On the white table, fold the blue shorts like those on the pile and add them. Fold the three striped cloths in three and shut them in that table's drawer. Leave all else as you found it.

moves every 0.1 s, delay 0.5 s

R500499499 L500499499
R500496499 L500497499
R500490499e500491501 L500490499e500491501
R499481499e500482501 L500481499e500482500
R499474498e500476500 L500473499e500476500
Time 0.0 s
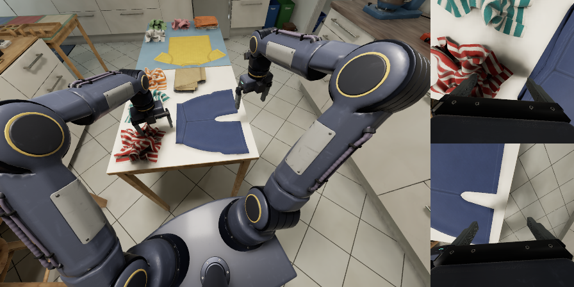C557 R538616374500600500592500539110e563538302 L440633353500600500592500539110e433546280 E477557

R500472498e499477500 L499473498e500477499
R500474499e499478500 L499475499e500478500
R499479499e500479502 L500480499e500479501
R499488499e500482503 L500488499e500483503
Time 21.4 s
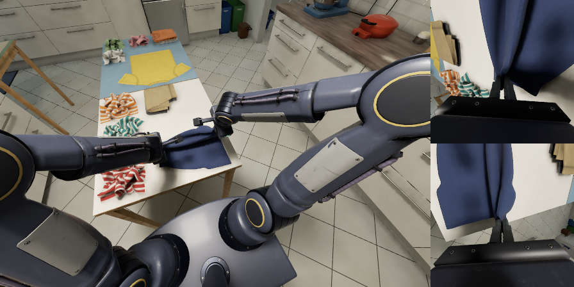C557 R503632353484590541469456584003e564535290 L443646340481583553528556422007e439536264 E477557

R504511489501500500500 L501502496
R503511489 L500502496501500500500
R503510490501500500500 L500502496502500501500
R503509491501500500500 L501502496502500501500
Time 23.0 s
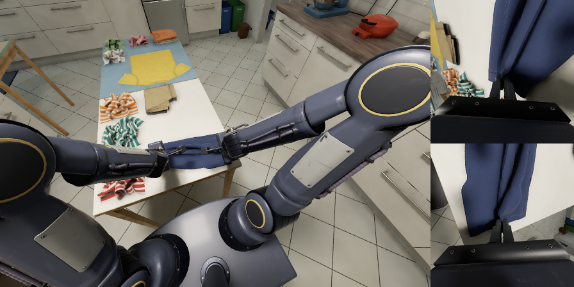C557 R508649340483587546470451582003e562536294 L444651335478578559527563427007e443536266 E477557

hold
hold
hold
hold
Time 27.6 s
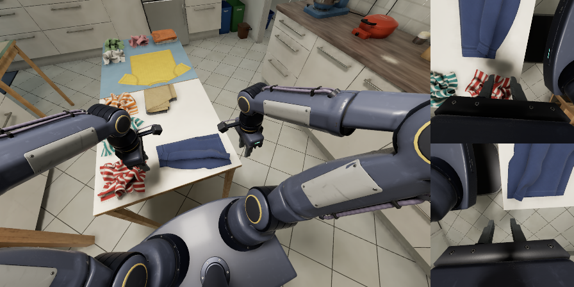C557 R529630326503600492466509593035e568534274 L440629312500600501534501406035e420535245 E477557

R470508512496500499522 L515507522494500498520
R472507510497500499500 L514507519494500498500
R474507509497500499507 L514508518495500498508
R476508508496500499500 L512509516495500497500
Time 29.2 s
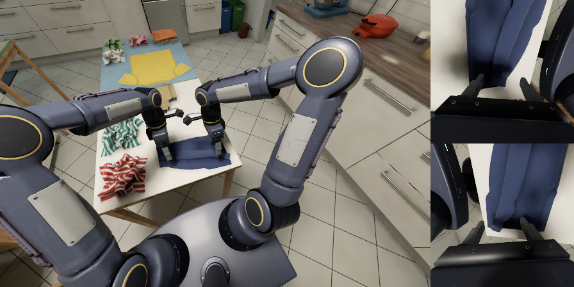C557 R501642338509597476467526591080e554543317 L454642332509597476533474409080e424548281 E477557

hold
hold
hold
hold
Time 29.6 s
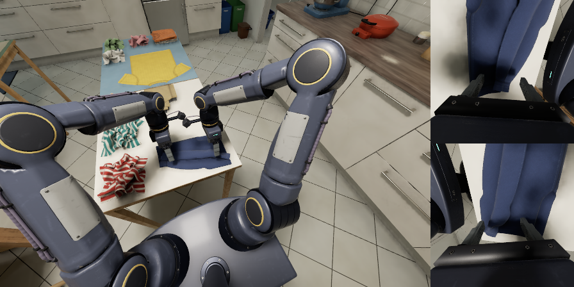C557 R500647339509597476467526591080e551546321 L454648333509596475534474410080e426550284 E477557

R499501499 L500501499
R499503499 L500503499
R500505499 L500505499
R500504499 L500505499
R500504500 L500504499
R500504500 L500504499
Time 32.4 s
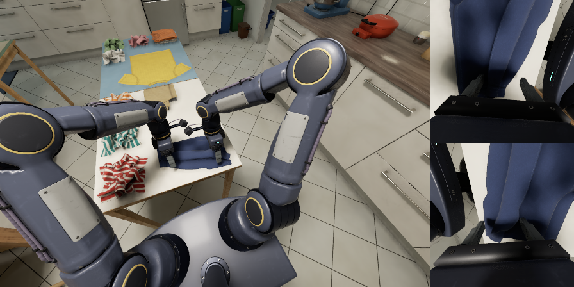C557 R502652333509597476467526591080e551545320 L456651328509597475534474409080e426549283 E477557

hold
R500499499
hold
R500499499
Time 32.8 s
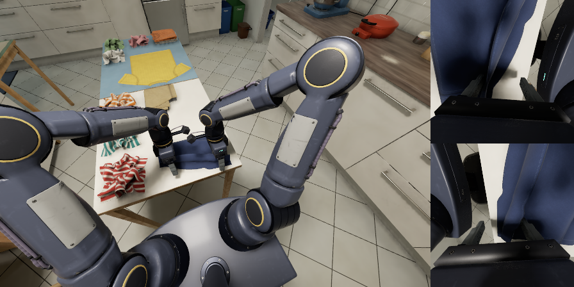C557 R505651324509597476467526591080e554543315 L459652319509597476534474409080e426546279 E477557

hold
hold
hold
R501491499501500501495 L499491497502500500495
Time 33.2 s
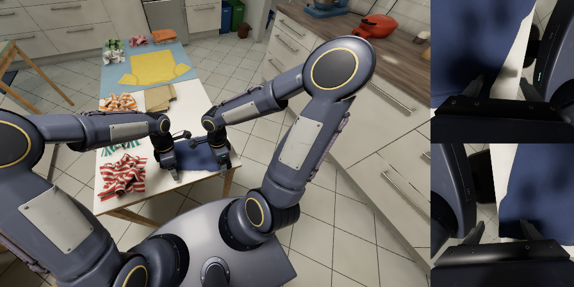C557 R507652320509597476467526591080e555542313 L461651315509597475534474409080e426545277 E477557

R502481498502500501490 L497482495503500501490
R503475498503500501500 L496475493504500501500
R503475499503500501488 L494475492504500502487
R504477502504500501500 L490477493503497502500
R506480504504499499497 L485479492503493502500
R508482507504499498500 L477479491503491502500
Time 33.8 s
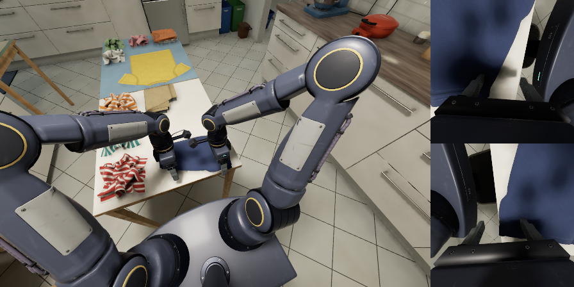C557 R507649320509597477467525591080e555541312 L461649314509597477534475409080e426544275 E477557

R508483509504500498500 L471479488503491502495
R510483511505500498500 L465480486503491502500
R511484513505500498495 L460481485503491502500
R512484515505500498500 L456480483503491502500
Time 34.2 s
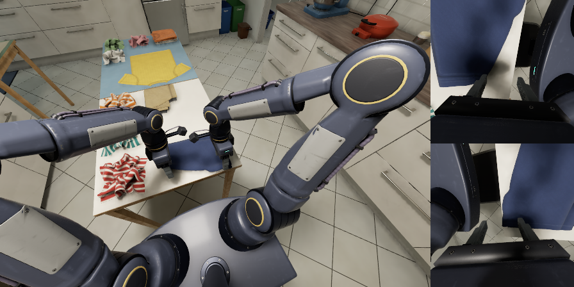C557 R509640321507598482466520592065e560537302 L457640312507598482537481409067e424539266 E477557

R511485516504500499500 L454481482502491503495
R512485516504499498500 L452482482502491503500
R513486517505499498495 L451483483503491503500
R512487516505500498500 L453484483503491502500
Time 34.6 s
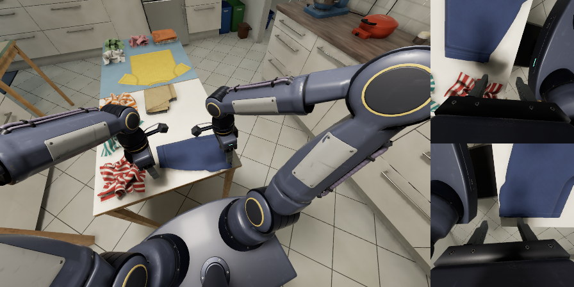C557 R512633325510599488466515593060e562536295 L445631307506599487549486414062e421536251 E477557

R512488516505500499500 L454484482503491502495
R511489515505500498500 L458485484503491503500
R510489514505500498495 L461486485503491503500
R508490512505499498500 L467488488503491503500
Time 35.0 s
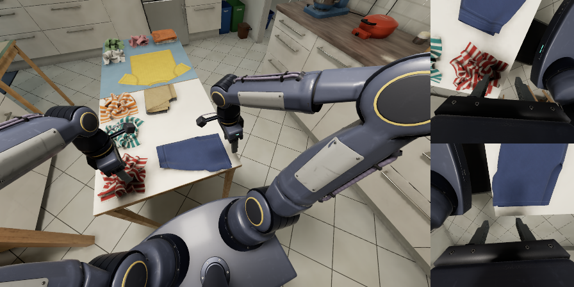C557 R517627332513599494466510593055e564535291 L426624301505600492560491420057e419534235 E477557

R507492509504499499500 L474490490502492502500
R505495505 L484494494502494502500
L494497497501498501497
hold
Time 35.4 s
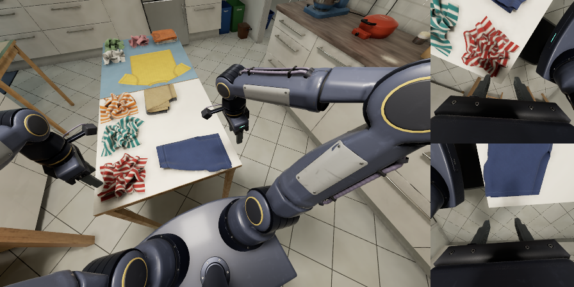C557 R522622339515599501466504594050e565535288 L407618294502600497570496429052e420535224 E477557

hold
hold
hold
hold
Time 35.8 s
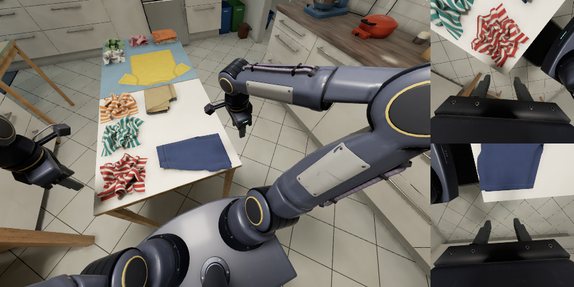C557 R524619342516599505465501594050e566535286 L398614291500600500577500436052e421535219 E477557

hold
hold
L501500500
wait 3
R492501498501508501500 L501499499
R482504497501516501500
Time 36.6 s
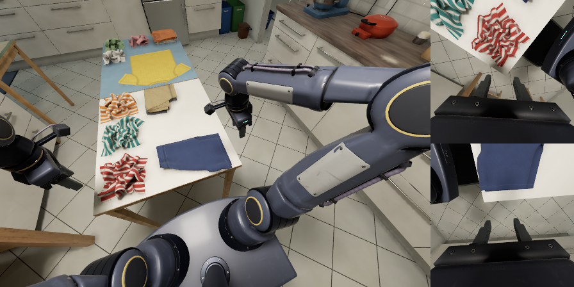C557 R524619342516599505465501594050e566535286 L398614291500600500576500436049e421535219 E477557

R473506496501520502500
R470506496501519502500
R467506495501519503500
R463507494501520503500
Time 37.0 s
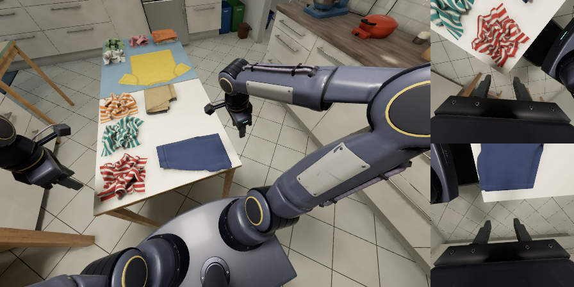C557 R524619342516599505466501594050e566535286 L398615291500600500576500436049e421535219 E477557

R460508494501520503500
R458508494501520503500
R458509494501519503500
R457509494501520503500
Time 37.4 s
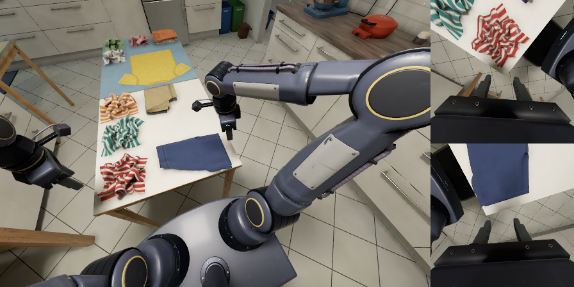C557 R513622341515599503492499600050e563536294 L398614291500600500576500436049e421535219 E477557

R457510494501520502500
R458510495501520502500
R458510495502519503500
R461510495502519503500
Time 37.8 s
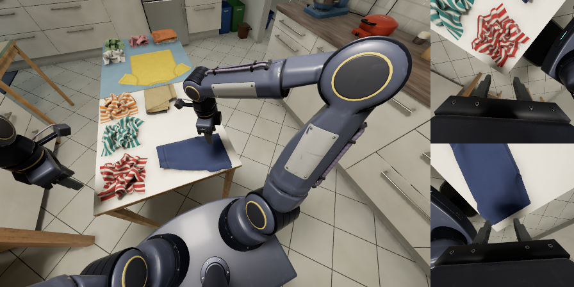C557 R496625339511599500520498598050e556537304 L398614291500600500576500436049e421535219 E477557

R463511495501520503500
R465512495501520503500
R469511496501519503500e476508508
R472511496501519503500e479508506
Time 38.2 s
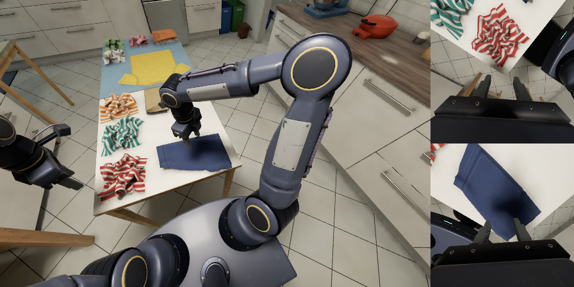C557 R479629337508600499547497588050e544540313 L398614291500600500576500436049e422535219 E477557

R478512497501519503500e482506504
R483513497501519503500
R487514497501515502500
R491516498501511501500
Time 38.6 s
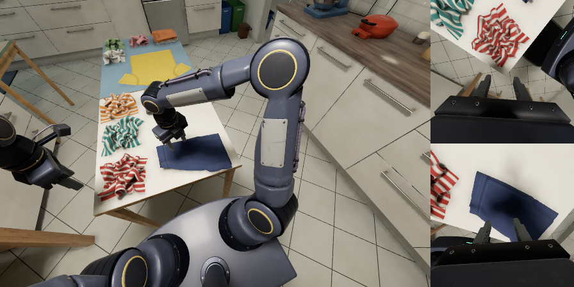C557 R463634335505600499569498572050e531543318 L398614291500600500576500436049e422535219 E477557

R493518498500508500500
R495518498500508500500
R495518498500508500500
R496514498500507501500
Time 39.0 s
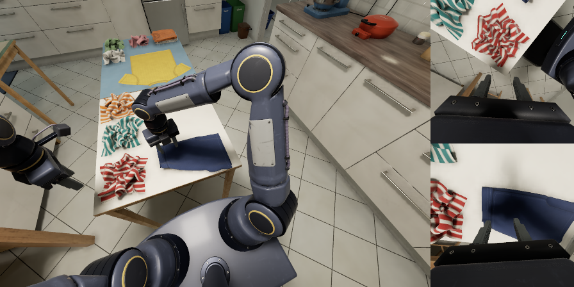C557 R454640334501600499586500551050e523546320 L398614291500600500576500436049e422535219 E477557

R498508499500504501500
R500503499500502500500
hold
hold
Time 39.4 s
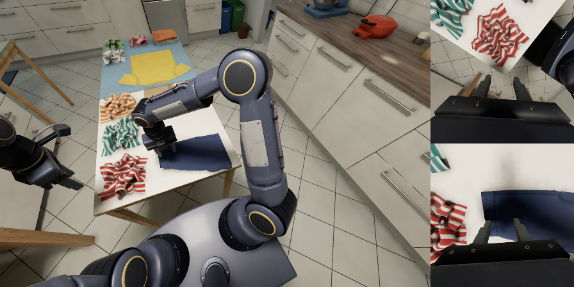C557 R451647333501600500592499539050e517548320 L398615291500600500576500436049e422535219 E477557

R501499500
hold
R502499500
R502498500
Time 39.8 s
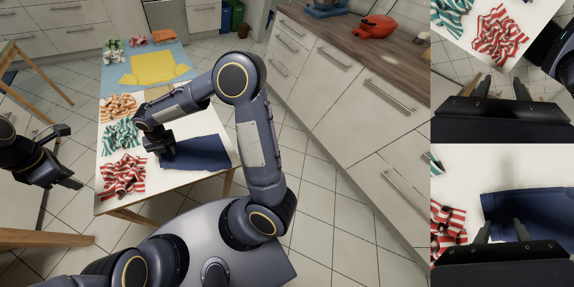C557 R450650333501600499594500534050e515550321 L398615291500600500576500436049e422535219 E477557

hold
R501499500
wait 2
R501500499
R501502499
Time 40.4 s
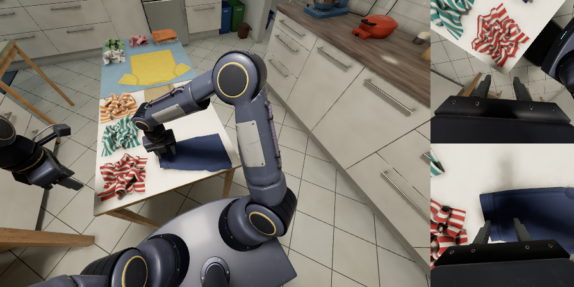C557 R450650333501600499594499534050e515550321 L398615291500600500576500436049e422535219 E477557

R501504499
R501505500
R501505500
R501504500
R501504499
R501504499
R501504500
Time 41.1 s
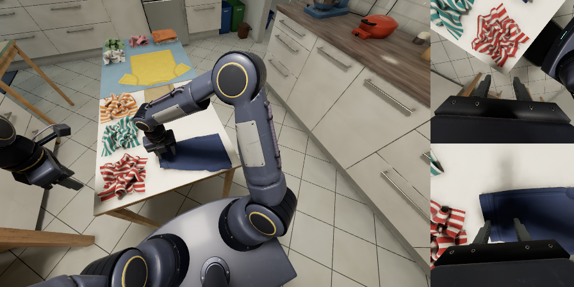C557 R450651333501600499594500534050e514550321 L398615291500600500576500436049e422535219 E477557

R501504500
R501504500
R501504499
R501504499
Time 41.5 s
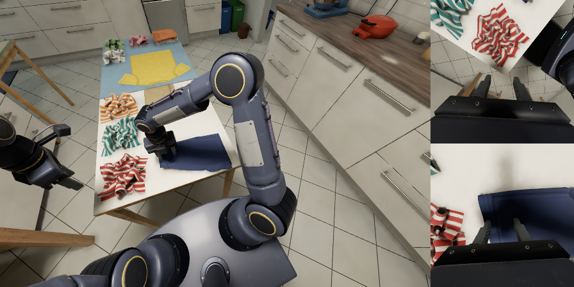C557 R450653333501600499594499534050e514551322 L398615291500600500576500436049e422535219 E477557

R501499500
hold
hold
hold
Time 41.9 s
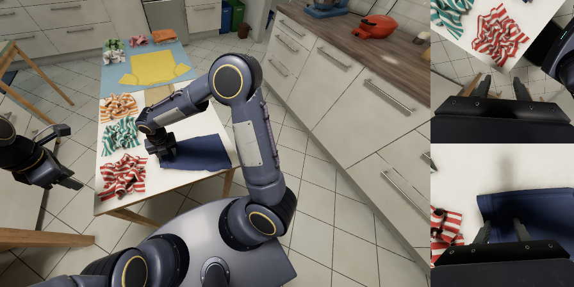C557 R450655333501600499594500534050e513551322 L398615291500600500576500436049e422535219 E477557

hold
R501500499
hold
R501501499
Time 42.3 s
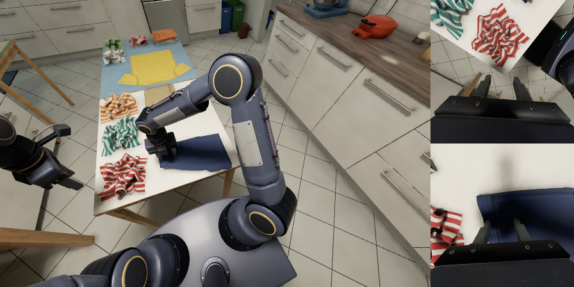C557 R450655333501600499594500534050e513551322 L398615291500600500576500436049e422535219 E477557

hold
R501502500
hold
R501502499
R502502499500500500495
R503502500
R504503500500500500490
R505503501
R505502501501500499492
R506502501
R506503501500500499494
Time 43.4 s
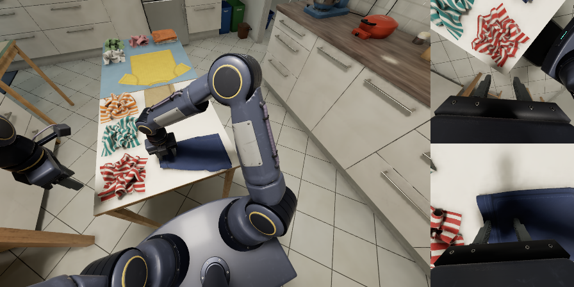C557 R450655333500600499594500534050e513551322 L398615291500600500576500436049e422535219 E477557

R506503501
R506502501500500499494
R506502501
R506503501500500499494
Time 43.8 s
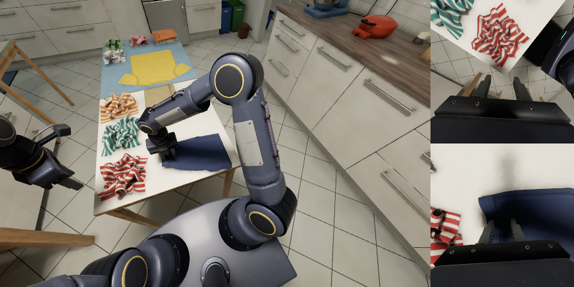C557 R451656334500600500594500534034e514551322 L398615291500600500576500436049e422535219 E477557

R506503501
R506503501500500499491
R506502501500500499491
R507503501500500499494
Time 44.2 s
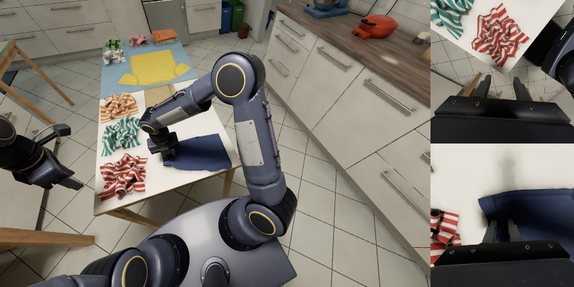C557 R452655334500600499594500534024e514551322 L398615291500600500576500436049e422535219 E477557

R506503501500500499494
hold
R504504500
hold
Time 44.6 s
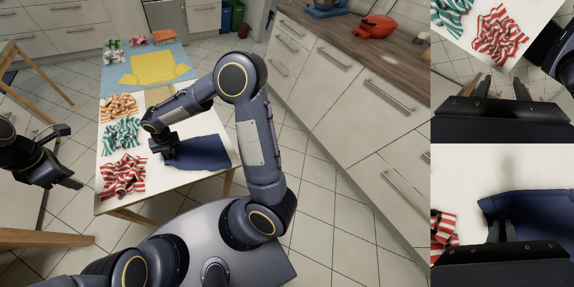C557 R453655335500600499594500534012e515550322 L398615291500600500576500436049e422535219 E477557

R504503500
hold
hold
R503504499
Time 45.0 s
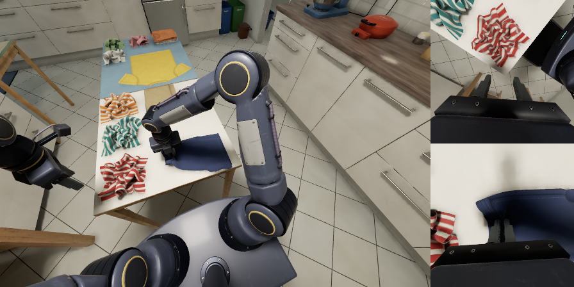C557 R454655335500600499594500534008e516550323 L398615291500600500576500436049e422535219 E477557

R501499500500500500500
R504498500500500501500
R507498500
R510496500500500501500
R510492501500500501500
R510489502500500502500
R510487502500500502500
R512486503499500503490
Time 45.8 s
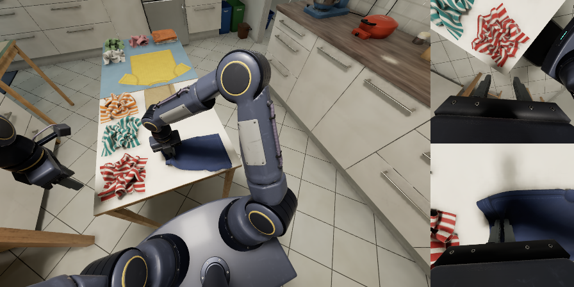C557 R454654335499600499594501534007e517550322 L398615291500600500576500436049e422535219 E477557

R513485504499500504500
R515484505498500504500
R515484505498500504500
R515485504499500504500
